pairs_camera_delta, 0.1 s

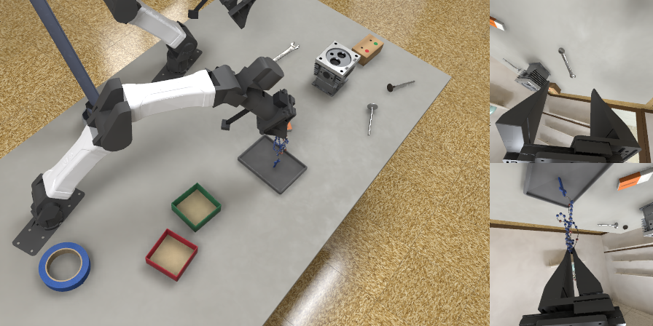R 93 -72 1250, 71 39 58, -2 -82 57, 6. L -25 -422 1450, 49 43 76, -35 -70 62, 75. Camera 1156, 9 -54 -84

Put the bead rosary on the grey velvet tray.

R: position x=-6 y=+15 z=+25 rotation rx=-0.3 ry=-1.1 rz=+0.5 grip=-2 | L: position x=+0 y=+0 z=+0
